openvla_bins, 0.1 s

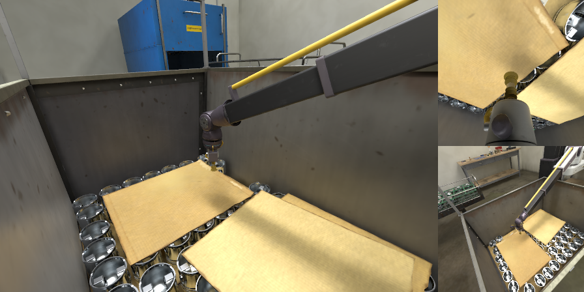R -20 91 764, 3 93 38, 100 -5 3, 40. Camera 783, -4 -92 -38

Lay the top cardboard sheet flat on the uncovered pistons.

130 126 121 128 128 128 255
